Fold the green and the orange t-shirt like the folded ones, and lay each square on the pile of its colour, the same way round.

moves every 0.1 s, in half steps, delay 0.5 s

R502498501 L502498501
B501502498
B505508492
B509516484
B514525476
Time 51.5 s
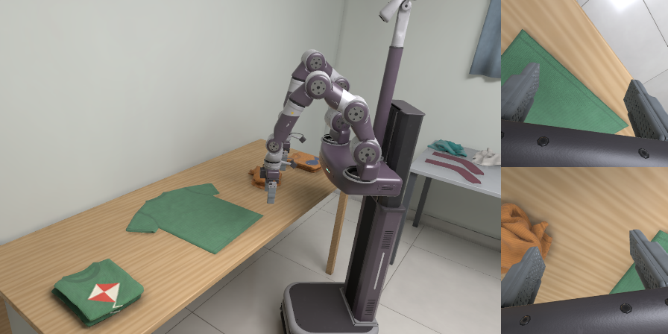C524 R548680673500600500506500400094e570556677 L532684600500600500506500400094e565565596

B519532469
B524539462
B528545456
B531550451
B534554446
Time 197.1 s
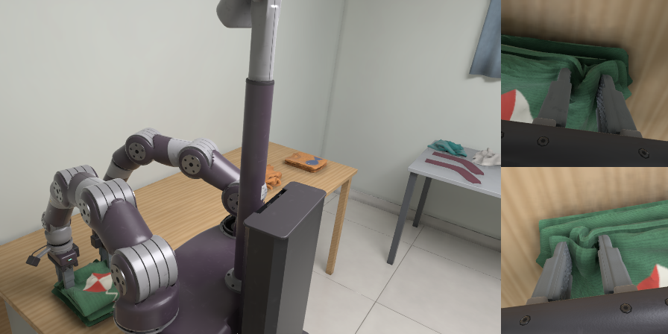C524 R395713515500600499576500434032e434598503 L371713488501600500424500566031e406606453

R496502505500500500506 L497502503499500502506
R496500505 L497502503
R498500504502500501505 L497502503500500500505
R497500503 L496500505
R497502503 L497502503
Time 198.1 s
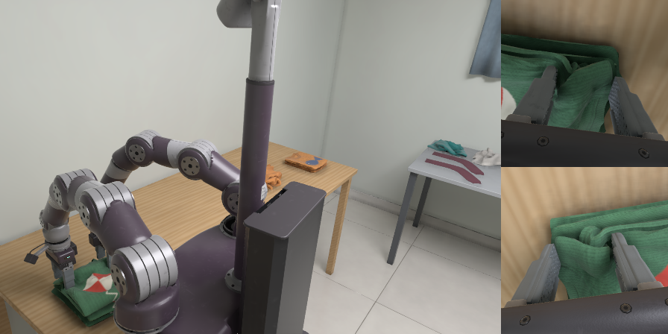C524 R392713517500600500575500434058e433600504 L369713490501600500424501565059e405609454

R503452499 L501452498
R503438497 L503436499
R503432497 L503430497
R503432499 L503432499
R503440499 L501440498
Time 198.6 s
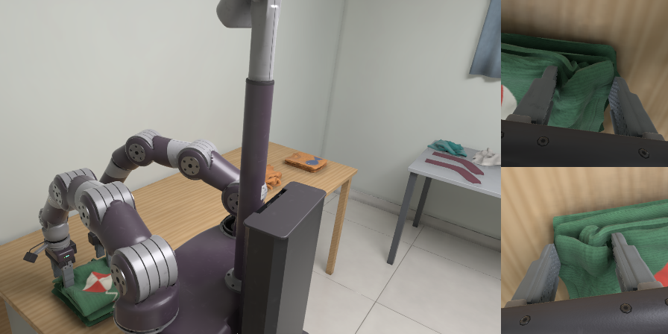C524 R392712518500600500575500434058e433599504 L368711491501600500424501565058e405608454

R501464498 L501464498500500500500
R501486498
R500498500
hold
L503498499
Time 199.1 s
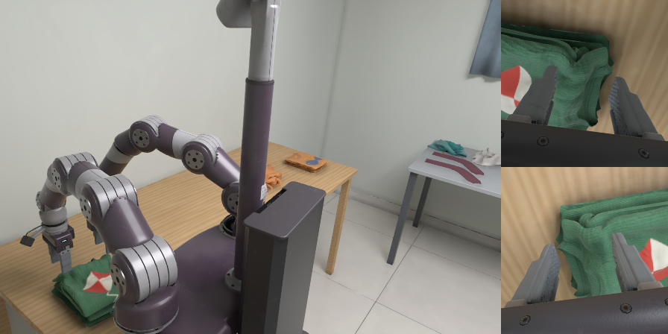C524 R392696518499600500575501434058e437587503 L368696491500600500424500566058e407596452

hold
hold
L504498500
hold
L503498499
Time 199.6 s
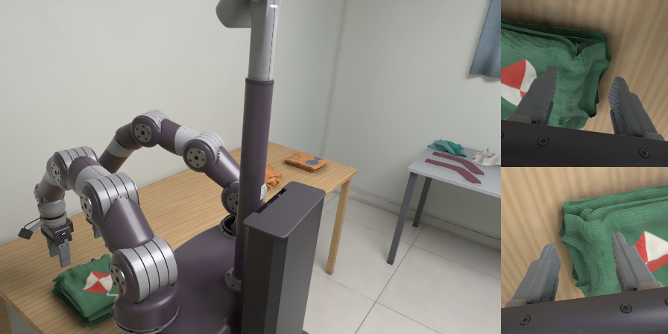C524 R392692518500600500575500434058e439584503 L368692490500600500424500566058e408593451

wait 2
R503500503499500502504 L498502495503500499504
R507504509498500505509 L492504492507500499509
R508508517494498513500 L485508489514502497500
R510512522494498519504 L480510487519502497504
R513514525492498523500 L477516483524502495500
R513516530491498526505 L473518482527502494504
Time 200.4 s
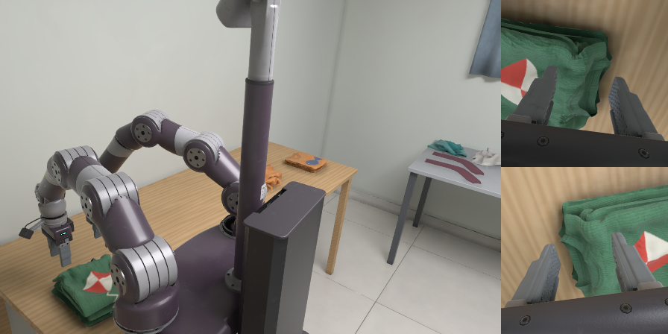C524 R392692518500600500575500434058e439584503 L369692491500600500424500566058e408592451

R513518530491498526500 L472518484528502495500
R511520529491498526504 L476520485528502495505
R507520523491496525500 L481520489526502496500
R504520515492496523500 L485520494524504495500
R501518507492496523500 L493520497522504494500
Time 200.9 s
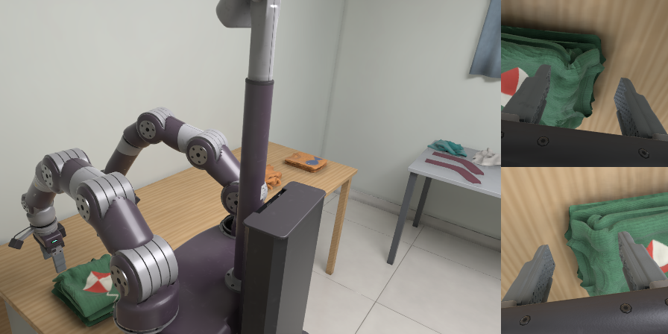C524 R394695522487599495576506435071e442583508 L364694488503599513425493566071e404593446

R498520504493496521500 L498522499520504494500
R497522501491496520500 L501524503520504494500
R496524498489496519500 L503526503520504494500
R496526498490496518500 L501524503518504493500
R497524497493496516500 L501522503516504494500
